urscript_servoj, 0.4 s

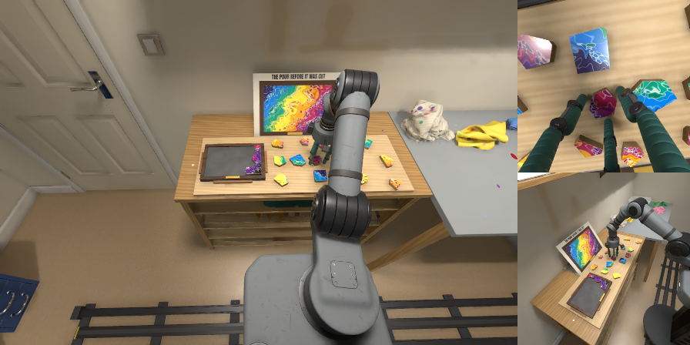R joints 7 6 56 86 -12 44 -56, 629 -116 41, -1 0 -100, -52 85 1, 59. Torso joints 810. Base. Camera 12 167 814, 58 -2 -82, -3 -100 0
servoj([0.1205, 0.1080, 0.9769, 1.5077, -0.2076, 0.7766, -0.9768])
rq_move(138)
set_torso([0.810])
set_base([0.000, 0.000, 0.0000])

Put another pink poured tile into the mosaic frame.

servoj([0.1200, 0.1083, 0.9776, 1.5088, -0.2063, 0.7726, -0.9758])
rq_move(178)
